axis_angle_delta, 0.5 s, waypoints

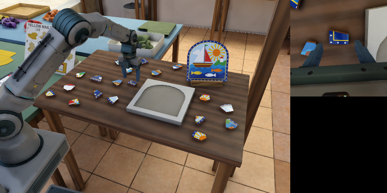R 595 -265 50, -1 0 -100, -20 -98 0, 68. Base. Camera -323 -623 690, 75 23 -62, 27 -96 -3

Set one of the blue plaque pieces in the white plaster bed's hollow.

position: -0.1 0.0 -1.5; rotation: -0.10 0.05 -0.99 0.3; gripper: 6.3
